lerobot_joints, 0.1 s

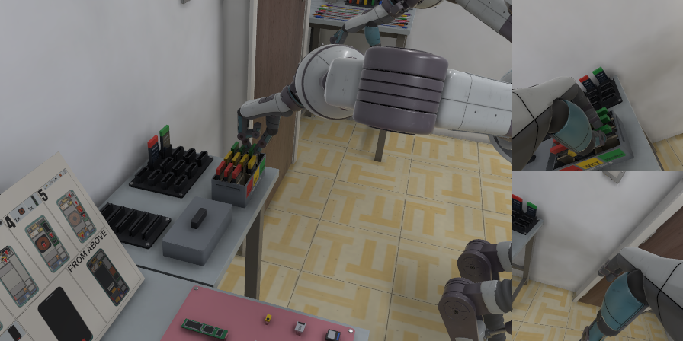R joints 140 36 -81 130 72 -98 91, 601 -5 240, 0 0 -100, 100 0 0, 119, tips 21 -14 152, 30 130 154, 6 130 155. L joints -8 117 35 127 50 -65 97, 703 354 97, 13 4 -99, -91 -39 -14, 0, tips 22 -44 153, 25 -69 155, 9 -56 79. Torso joints 286. Base. Camera 84 1313 738, 45 -72 -53, -83 -55 4
{"right_j1.pos": 139.7, "right_j2.pos": 36.2, "right_j3.pos": -81.0, "right_j4.pos": 129.5, "right_j5.pos": 72.5, "right_j6.pos": -97.9, "right_j7.pos": 90.7, "right_grip.pos": 100, "right_thumb_x.pos": 21.3, "right_thumb_y.pos": -13.5, "right_thumb_z.pos": 151.9, "right_index_x.pos": 30.0, "right_index_y.pos": 129.6, "right_index_z.pos": 153.6, "right_middle_x.pos": 5.7, "right_middle_y.pos": 130.3, "right_middle_z.pos": 154.5, "left_j1.pos": -7.6, "left_j2.pos": 117.1, "left_j3.pos": 34.6, "left_j4.pos": 127.3, "left_j5.pos": 49.8, "left_j6.pos": -65.2, "left_j7.pos": 96.5, "left_grip.pos": 0, "left_thumb_x.pos": 21.6, "left_thumb_y.pos": -44.3, "left_thumb_z.pos": 152.7, "left_index_x.pos": 24.5, "left_index_y.pos": -69.2, "left_index_z.pos": 154.6, "left_middle_x.pos": 8.6, "left_middle_y.pos": -55.6, "left_middle_z.pos": 78.7, "t1.pos": 285.7, "forward.pos": 0.0, "left.pos": 0.0, "turn_left.pos": 0.0}

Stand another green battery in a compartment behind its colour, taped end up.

{"right_j1.pos": 139.7, "right_j2.pos": 36.2, "right_j3.pos": -81.0, "right_j4.pos": 129.5, "right_j5.pos": 72.5, "right_j6.pos": -97.8, "right_j7.pos": 90.7, "right_grip.pos": 100, "right_thumb_x.pos": 21.2, "right_thumb_y.pos": -13.5, "right_thumb_z.pos": 151.9, "right_index_x.pos": 30.0, "right_index_y.pos": 129.5, "right_index_z.pos": 153.6, "right_middle_x.pos": 5.7, "right_middle_y.pos": 130.2, "right_middle_z.pos": 154.5, "left_j1.pos": -8.0, "left_j2.pos": 117.1, "left_j3.pos": 34.5, "left_j4.pos": 127.3, "left_j5.pos": 49.1, "left_j6.pos": -65.0, "left_j7.pos": 97.0, "left_grip.pos": 0, "left_thumb_x.pos": 22.5, "left_thumb_y.pos": -50.6, "left_thumb_z.pos": 151.0, "left_index_x.pos": 25.4, "left_index_y.pos": -62.8, "left_index_z.pos": 152.6, "left_middle_x.pos": 8.6, "left_middle_y.pos": -55.6, "left_middle_z.pos": 78.6, "t1.pos": 285.7, "forward.pos": -0.1, "left.pos": 0.0, "turn_left.pos": 0.0}
